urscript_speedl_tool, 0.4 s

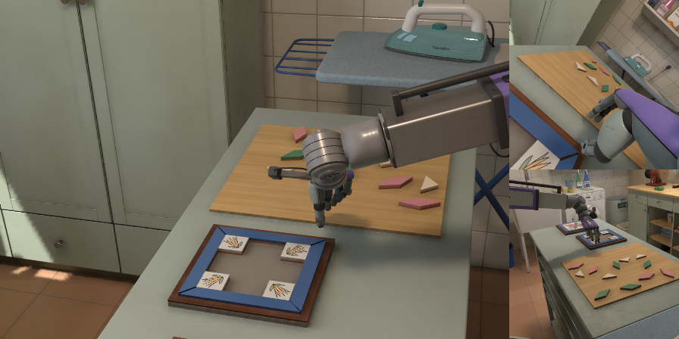R 96 752 1199, 0 100 8, 18 -8 98, 37, tips 15 22 122, 24 73 123, 7 73 123, -9 31 78, -18 32 70. Base. Camera 814, -2 48 88, 100 4 0

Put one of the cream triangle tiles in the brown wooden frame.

speedl(in_tool([-0.136, 0.158, 0.014, 0.06, -0.09, 1.24]), a=5)
rq_move(155)
set_thumb([0.000, 0.000, 0.000])
set_index([0.000, 0.000, 0.000])
set_middle([0.000, 0.000, 0.000])
set_ring([0.000, 0.000, 0.000])
set_little([0.000, 0.000, 0.000])
set_base([0.000, 0.000, 0.000])
